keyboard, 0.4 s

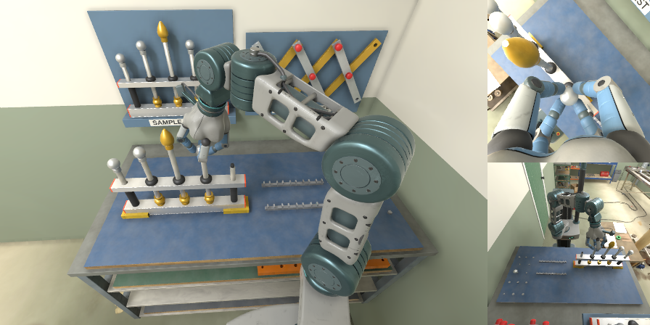R -117 386 471, -28 93 23, 96 26 12, 25, tips 0 -21 156, 22 0 156, 0 22 156, -21 0 156. Base. Head -4 43. Camera 683, 0 68 73, 100 0 0

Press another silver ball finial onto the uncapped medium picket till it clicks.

> r5 x15 middle 0 0 1 ring 1 -1 0
